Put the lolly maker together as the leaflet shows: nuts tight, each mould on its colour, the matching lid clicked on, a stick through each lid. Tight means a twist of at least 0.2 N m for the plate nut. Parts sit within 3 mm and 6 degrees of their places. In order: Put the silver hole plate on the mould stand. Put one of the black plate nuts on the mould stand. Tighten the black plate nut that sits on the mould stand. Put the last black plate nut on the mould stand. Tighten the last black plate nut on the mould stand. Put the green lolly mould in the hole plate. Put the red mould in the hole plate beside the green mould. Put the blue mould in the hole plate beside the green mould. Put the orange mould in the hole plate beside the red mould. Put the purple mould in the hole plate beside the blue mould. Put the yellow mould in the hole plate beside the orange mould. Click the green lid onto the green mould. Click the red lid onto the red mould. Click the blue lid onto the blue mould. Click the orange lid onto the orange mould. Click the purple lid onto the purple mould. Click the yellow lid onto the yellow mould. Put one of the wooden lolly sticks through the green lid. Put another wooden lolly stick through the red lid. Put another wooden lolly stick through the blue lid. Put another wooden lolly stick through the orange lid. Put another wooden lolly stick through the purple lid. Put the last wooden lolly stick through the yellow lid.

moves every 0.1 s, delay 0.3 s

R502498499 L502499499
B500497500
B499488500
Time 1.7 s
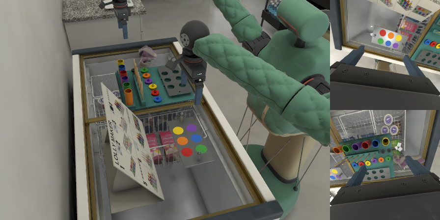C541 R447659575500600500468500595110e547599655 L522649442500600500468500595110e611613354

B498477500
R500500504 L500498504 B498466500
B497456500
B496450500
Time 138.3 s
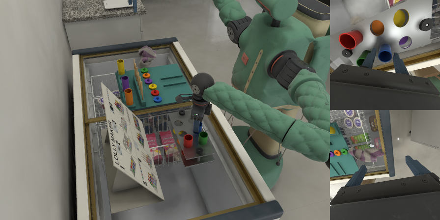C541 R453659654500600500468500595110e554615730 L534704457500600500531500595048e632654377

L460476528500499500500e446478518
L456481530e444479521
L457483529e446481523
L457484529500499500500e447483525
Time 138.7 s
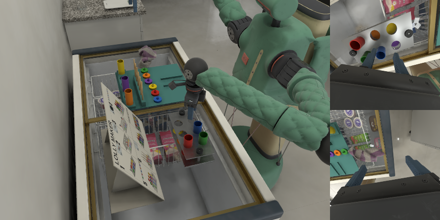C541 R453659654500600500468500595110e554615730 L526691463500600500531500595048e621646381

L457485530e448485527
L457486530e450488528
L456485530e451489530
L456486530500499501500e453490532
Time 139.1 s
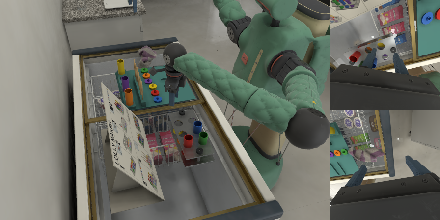C541 R453659654500600500468500595110e554615730 L505683477501600500529500596048e595635393

L456487530e453492534
L456488530e455494535
L456490531e455495537
L457496530500499501500e457499537
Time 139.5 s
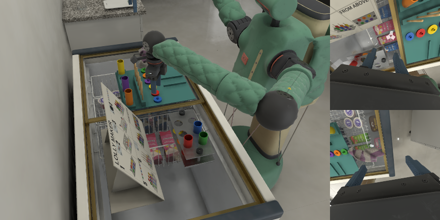C541 R453659654500600500468500595110e554615730 L488679488501600500529500596048e581631403

L457502529e458503538
L464514524e464510532
L474528517e471517522
L485537509e479520512
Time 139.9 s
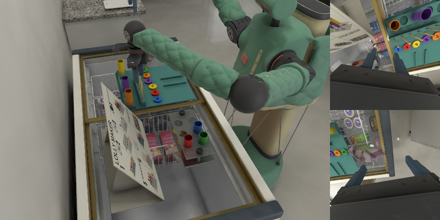C541 R453659654500600500468500595110e554615730 L469675502501600500528500596048e564628417

L494537504e486520505
L500528501e491517502
L501518500e494513501
L501509499
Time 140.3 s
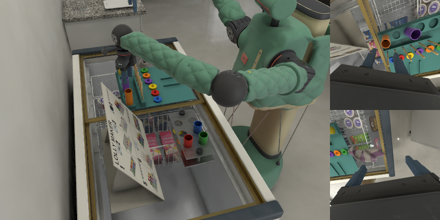C541 R453659654500600500468500595110e554615730 L457688510501600500528500596048e552634426

L501503499
hold
hold
L502504499
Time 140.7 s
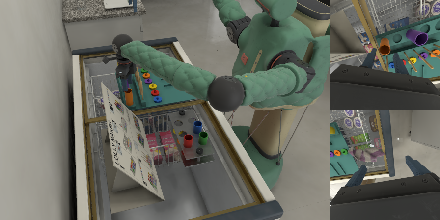C541 R453659654500600500468500595110e554615730 L457695510500600500528500596048e551636426

L502511499
L501519499
L501522500
L501519500
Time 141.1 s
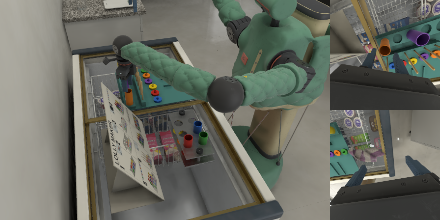C541 R453659654500600500468500595110e554615730 L457698510500600500528500596048e551638425

L502512499
L502505499
hold
hold
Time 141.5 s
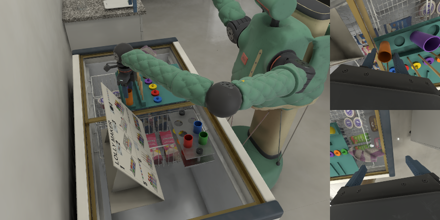C541 R453659654500600500468500595110e554615730 L457706510500600500528500596048e550642425

hold
L501498500501500500460
L501498500501500500460
L501499499500500500460
L501499499
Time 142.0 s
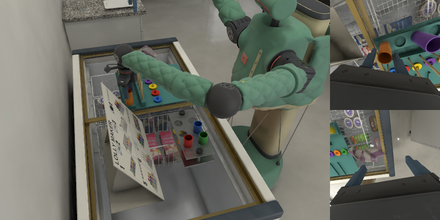C541 R453659654500600500468500595110e554615730 L457706510500600500528500596048e550642424

L501499499500500500490
L501499499500500500490
L501495500500500500490
L501489500500500501490e496496506
L502479499e499491505
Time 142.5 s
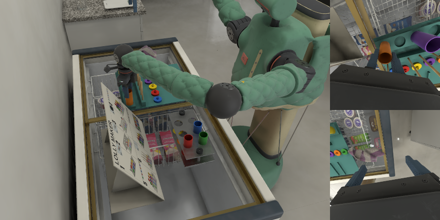C541 R453659654500600500468500595110e554615730 L457706510500600500528500596033e550642424

L504467497e501486505
L509458493
L517452486
L526456477
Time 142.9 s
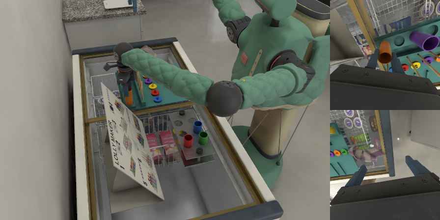C541 R453659654500600500468500595110e554615730 L457702510500600500528500596033e551639425

L535467468
L541480463e534496471
L544489461e537500469
L545496461e538504469
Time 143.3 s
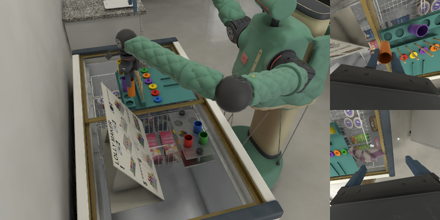C541 R453659654500600500468500595110e554615730 L464683503499600500528500596033e562632417

L544500460e539509469
L544502460e540511470
L545503460e542513471
L545504460e544513473
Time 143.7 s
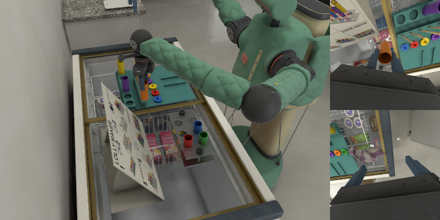C541 R453659654500600500468500595110e554615730 L482680487499600500528500596033e580632402

L545505460e545515475
L544507461e545517477
L543511462e545519479
L537516467
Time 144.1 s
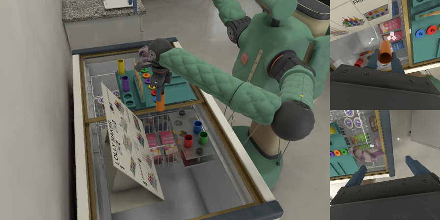C541 R453659654500600500468500595110e554615730 L497681472499600500528500596033e596636393

L529521474
L518520484
L509514492
L504508498
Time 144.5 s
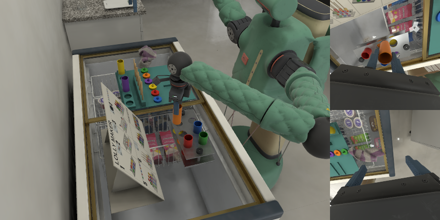C541 R453659654500600500468500595110e554616730 L516687456499600500528500596033e620645381

hold
L501500500
hold
hold
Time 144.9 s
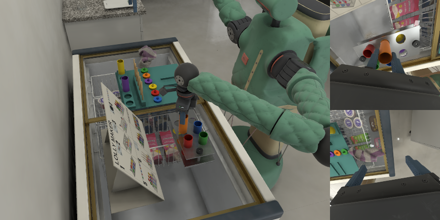C541 R453659654500600500468500595110e554615730 L519693453500600500528500596033e622648380

L502504499
L502509499
L502514499
L501516500e496503500
L501522500
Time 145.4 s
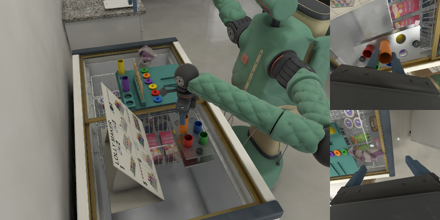C541 R453659654500600500468500595110e554615730 L519694453500600500528500596033e622648380

L501525500500500500500
L502521499
L502513500
L501505500
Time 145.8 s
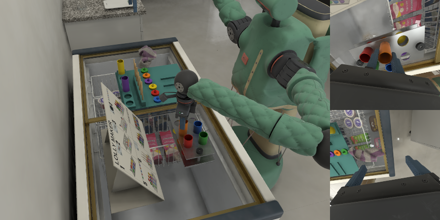C541 R453659654500600500468500595110e554615730 L519702453500600500528500596033e622652379

hold
L501499499
hold
L501499499500500500515
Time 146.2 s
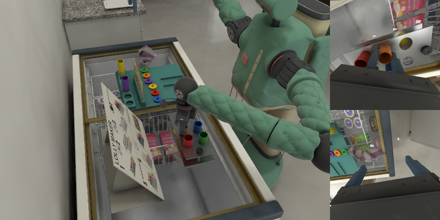C541 R453659654500600500468500595110e554615730 L519708453500600500528500596033e622653379

hold
hold
hold
L502498500
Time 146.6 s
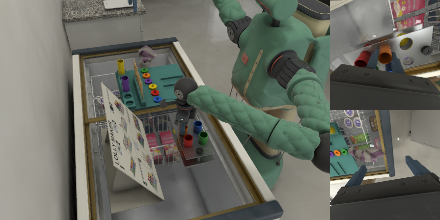C541 R453659654500600500468500595110e554615730 L519708453500600500528500596043e622653379

L502493500
L501486500
L500475500e496489503
L498464503e493483505
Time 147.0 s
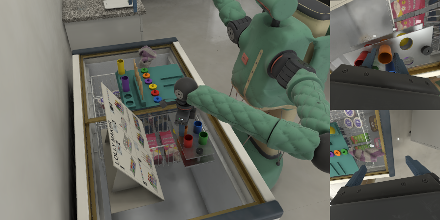C541 R453659654500600500468500595110e554615730 L519707453500600500528500596048e622653379

L492455510
L486452518
L480455525
L476461530e460474519
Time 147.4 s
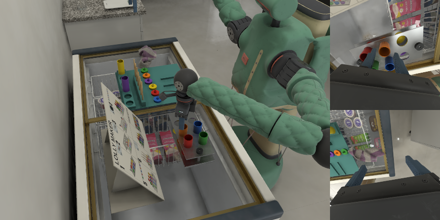C541 R453658654500600500468500595110e554615730 L518694455500600500528500596048e620647381

L471466535e455473523
L469472538e453476526
L468478540e451481528
L467483540e451484529
